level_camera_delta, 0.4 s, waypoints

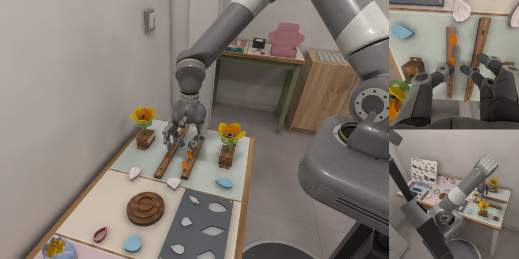R 1 508 652, 1 100 0, -96 1 27, 12, tips 0 -11 175, 30 60 178, 0 24 178, -30 60 178. Camera 602, 3 57 82, 100 -5 0

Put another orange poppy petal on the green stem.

R510533497500500501500t500500500i500500500m500500500r500499500
